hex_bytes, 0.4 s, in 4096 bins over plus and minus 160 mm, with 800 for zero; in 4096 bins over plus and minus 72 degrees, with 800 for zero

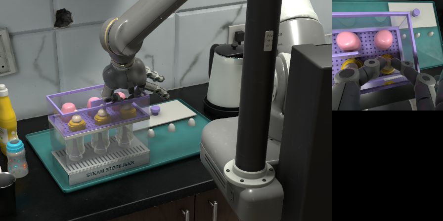R -108 659 1407, -2 84 54, 93 -18 31, 7, tips 0 -15 176, 30 115 165, 0 15 178, -30 110 168. Base. Camera 874, 0 44 90, 100 -1 0

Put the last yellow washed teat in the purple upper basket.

80D8027EB800800800F068007BC80D8007FC813800864819800800800800800800
